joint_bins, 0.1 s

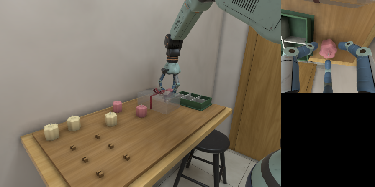R joints 28 46 70 6 55 -15, 526 -292 833, 1 1 -100, 96 -29 1, 55, tips 0 -35 147, 30 18 147, -31 17 147. Torso joints 225. Base. Camera -7 412 1086, 71 -64 -30, -67 -74 0

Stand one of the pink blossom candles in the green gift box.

128 128 128 128 128 128 81 128 130 128 126 127 128 130 127 128 128 128 128 128
